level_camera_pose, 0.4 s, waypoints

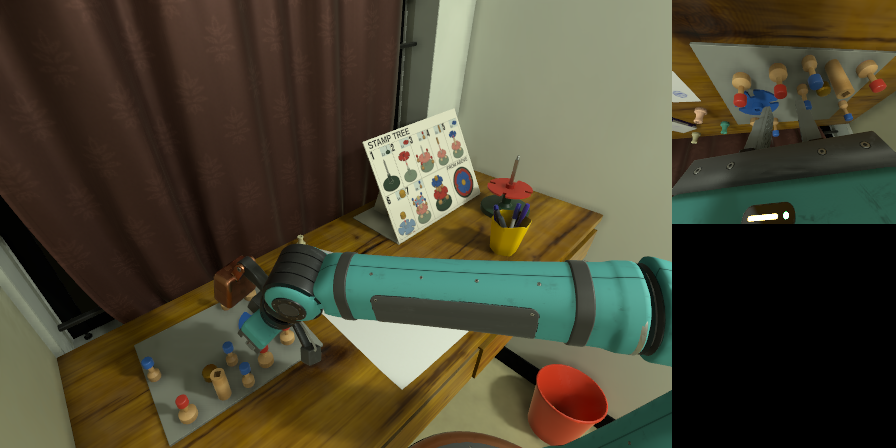R -157 526 423, -43 85 30, -56 0 -83, 32. Camera 617, -2 56 83, 100 4 0
R461631356457585530444500417032

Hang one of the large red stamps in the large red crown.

R460638357
